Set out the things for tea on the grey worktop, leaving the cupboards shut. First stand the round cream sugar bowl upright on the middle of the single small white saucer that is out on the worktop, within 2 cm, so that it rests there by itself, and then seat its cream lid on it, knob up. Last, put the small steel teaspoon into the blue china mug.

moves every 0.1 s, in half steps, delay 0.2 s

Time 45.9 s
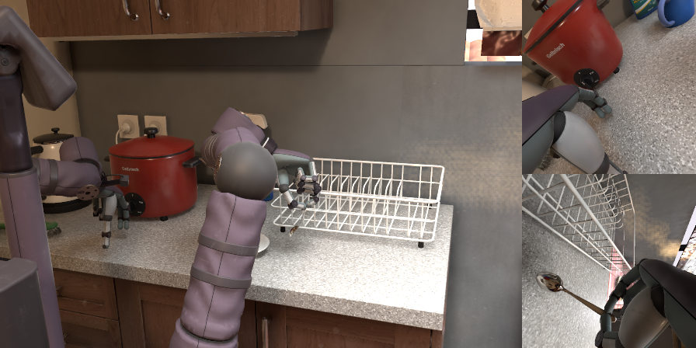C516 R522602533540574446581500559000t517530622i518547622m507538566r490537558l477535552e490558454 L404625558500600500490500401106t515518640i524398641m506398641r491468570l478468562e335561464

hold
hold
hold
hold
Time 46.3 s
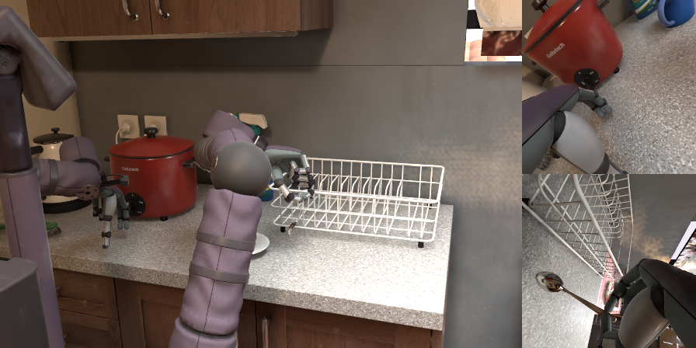C516 R521600536546568443578499563000t517530622i518547622m507538566r490537558l477535552e489558457 L404625558500600500490500401106t515518640i524398641m506398641r491468570l478468562e335561464

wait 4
R494476508500490500500
R488450520498480500500
R478420538498468500500
R474402550496462500500
R468394564496456498500
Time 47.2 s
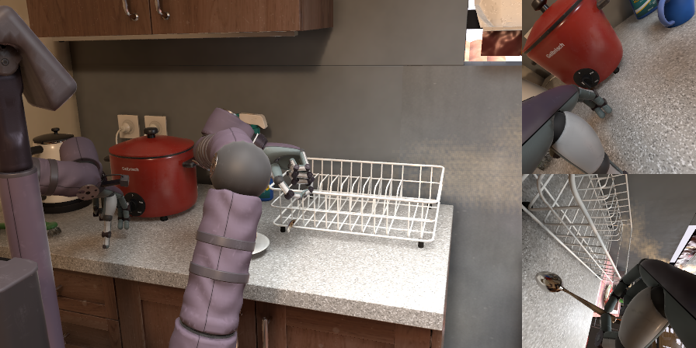C516 R521596538550568446573500568000t517530622i518547622m507538566r490537558l477535552e488558457 L404625558500600500490500401106t515518640i524398641m506398641r491468570l478468562e335561464

R466394570496454498500
R460402580498454498500
R458414588498454498500
R454436600498454498500
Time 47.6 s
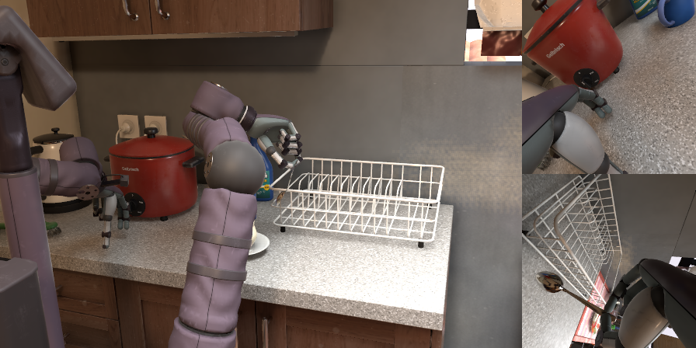C516 R516579550562566458555502584000t517530622i518547622m507538566r490537558l477535552e485559461 L404625558500600500490500401106t515518640i524398641m506398641r491468570l478468562e335561464

R452454608498454498500
R450478612498454498500
R450496614498452496500
R450514614498452496500
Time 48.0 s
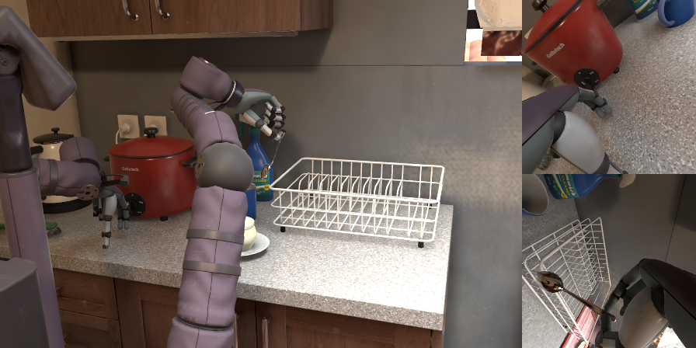C516 R508568568571566475531503595000t517530622i518547622m507538566r490537558l477535552e479563473 L404625558500600500490500401106t515518640i524398641m506398641r491468570l478468562e335561464

R452526614498452496500
R454538612498454498500
R458546604500456498500
R464546586500462498500
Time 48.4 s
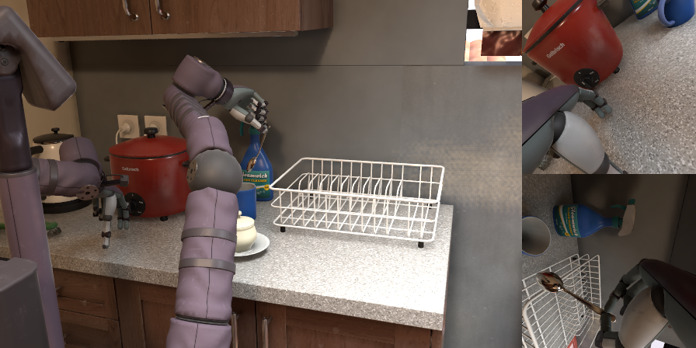C516 R500571588577564494505505600000t517530622i518547622m507538566r490537558l477535552e475570483 L404625558500600500490500401106t515518640i524398641m506398641r491468570l478468562e335561464

R474538564500470498500
R484524536
R494510516502490500500
hold
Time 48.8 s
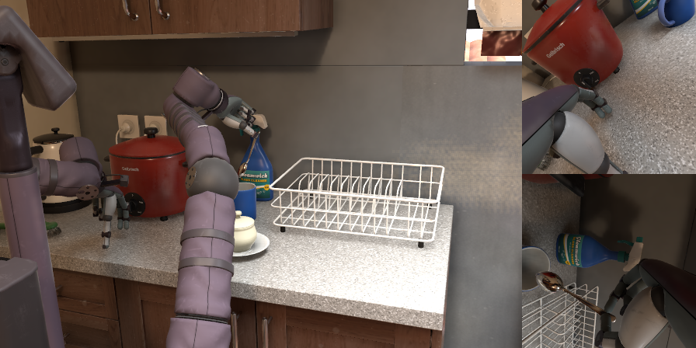C516 R494577602577563508486506599000t517530622i518547622m507538566r490537558l477535552e474573488 L404625558500600500490500401106t515518640i524398641m506398641r491468570l478468562e335561464

hold
hold
R502518496
R502542496
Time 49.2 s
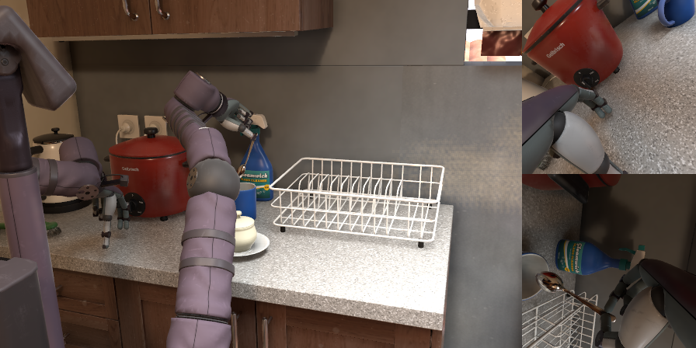C516 R493579605577563512481505598000t517530622i518547622m507538566r490537558l477535552e475573488 L404625558500600500490500401106t515518640i524398641m506398641r491468570l478468562e335561464

R502566496
R502582498
R500588498
R502590498
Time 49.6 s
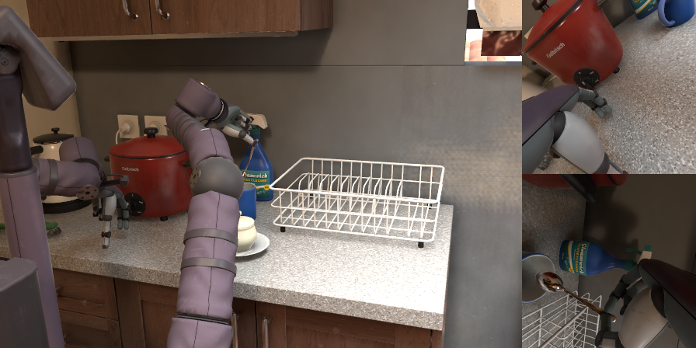C516 R494586605577562512481505598000t517530622i518547622m507538566r490537558l477535552e478571485 L404625558500600500490500401106t515518640i524398641m506398641r491468570l478468562e335561464

R502578498e520500494
R502566496e518502498
R500546498
R500532498
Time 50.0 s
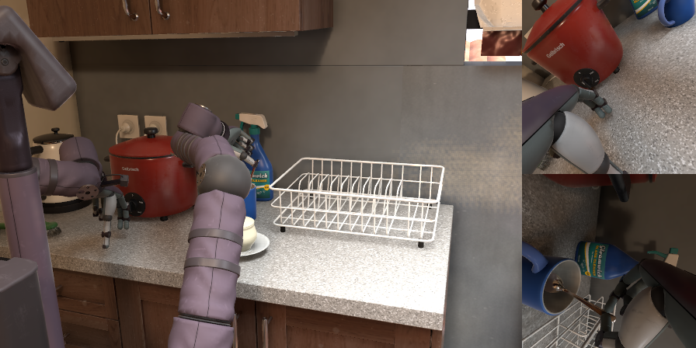C516 R494600605577562512481505598000t517530622i518547622m507538566r490537558l477535552e481571483 L404625558500600500490500401106t515518640i524398641m506398641r491468570l478468562e335561464

R500516498
hold
hold
hold
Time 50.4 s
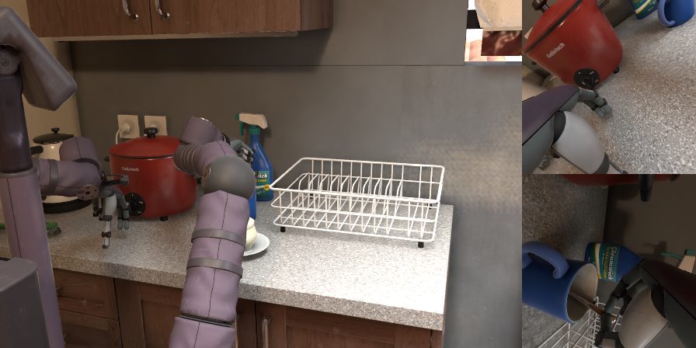C516 R494606605577563512481505598000t517530622i518547622m507538566r490537558l477535552e482571483 L404625558500600500490500401106t515518640i524398641m506398641r491468570l478468562e335561464

Rt501509495i500497500
Rt500503498i500499500
Rt500499500i500501500
Rt500496500i500503500
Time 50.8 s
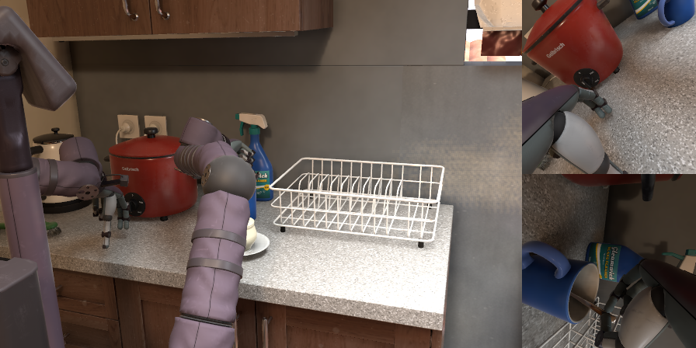C516 R494606605577563512481505598000t517530622i518548622m507538566r490537558l477535552e482571483 L404625558500600500490500401106t515518640i524398641m506398641r491468570l478468562e335561464

Rt499494500i499505500
Ri499509501m500498506r500498505l501498505
Rm499499507r501496508
Rt500500499m499499507r501496508l500499506
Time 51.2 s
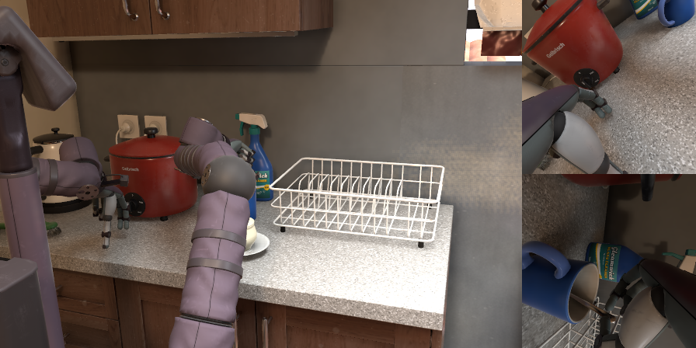C516 R494606605577563512481505598006t516525622i517554622m507537567r490536559l477535553e482571483 L404625558500600500490500401106t515518640i524398641m506398641r491468570l478468562e335561464

R498496496t501501499i500502500m500500507r501498506l500499506
R488482496m500499506r500499504l500498505
R476464494t500501500m500499505r500500503
R468446492
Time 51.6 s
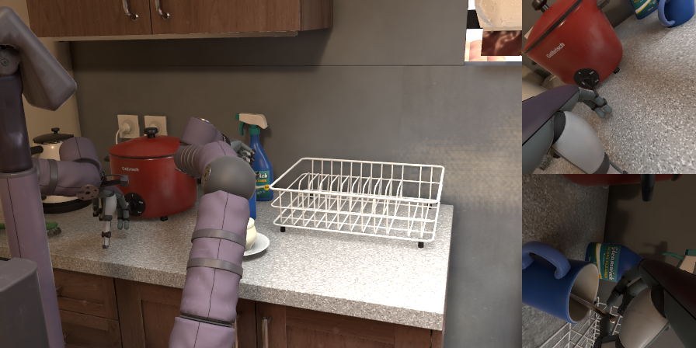C516 R493605605577563512481505598007t516525621i517559623m507536577r491532568l478532561e482571483 L404625558500600500490500401106t515518640i524398641m506398641r491468570l478468562e335561464

R466434488l500500501
R472418478
R476404466
R478400446
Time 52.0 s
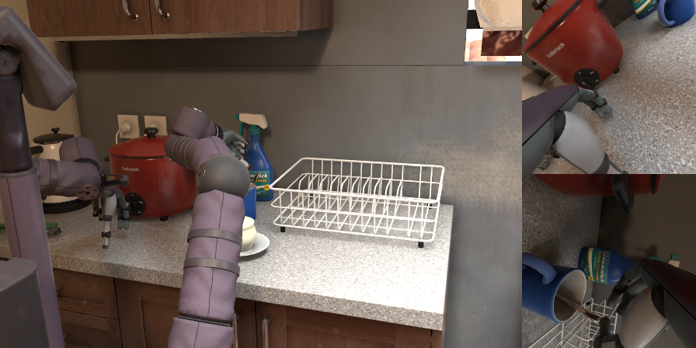C516 R488596603577563512481505598006t516525622i517559623m507535580r491532570l478532563e478570483 L404625558500600500490500401106t515518640i524398641m506398641r491468570l478468562e335561464

R474408432
R476428434
R480448446
R490470466
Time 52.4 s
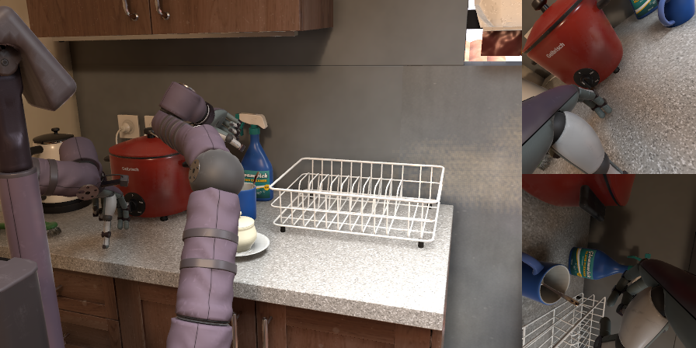C516 R484580594577563512481504598006t516525622i517559623m507535580r491532570l478532563e477565477 L404625558500600500490500401106t515518640i524398641m506398641r491468570l478468562e335561464

hold
hold
hold
hold
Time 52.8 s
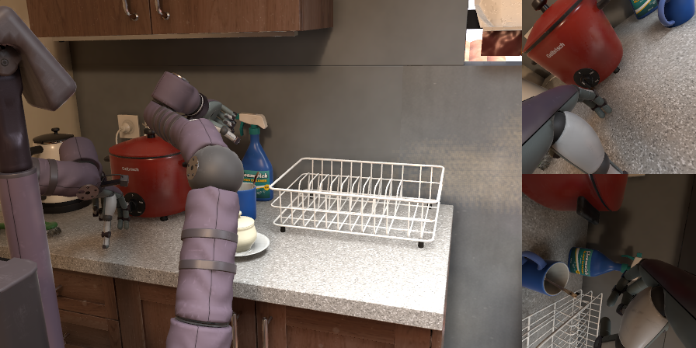C516 R483577590577563512481505598006t516525622i517559623m507535580r491532570l478532563e477564474 L404625558500600500490500401106t515518640i524398641m506398641r491468570l478468562e335561464

hold
hold
hold
hold
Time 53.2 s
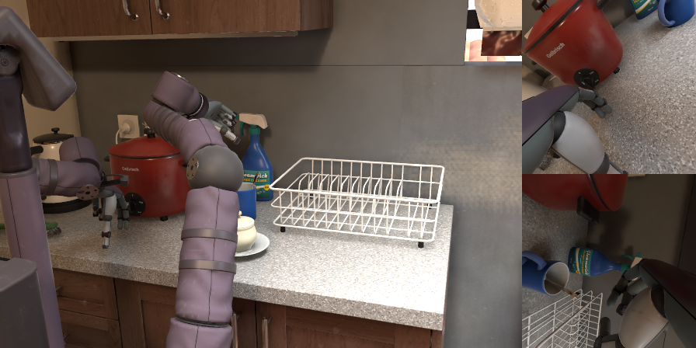C516 R483577590577563512481505598006t516525622i517559623m507535580r491532570l478532563e477564474 L404625558500600500490500401106t515518640i524398641m506398641r491468570l478468562e335561464

hold
hold
hold
hold
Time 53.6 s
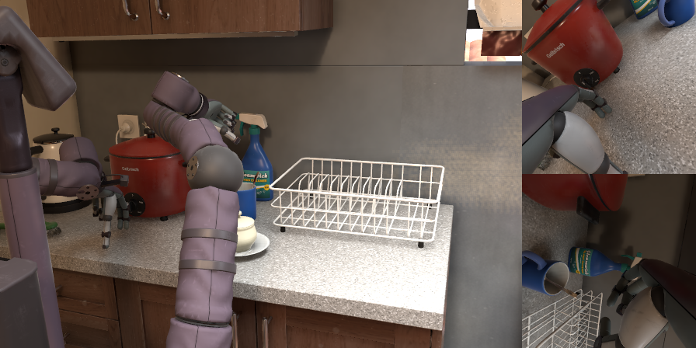C516 R483577590577563512481505598006t516525622i517559623m507535580r491532570l478532563e477564474 L404625558500600500490500401106t515518640i524398641m506398641r491468570l478468562e335561464

done
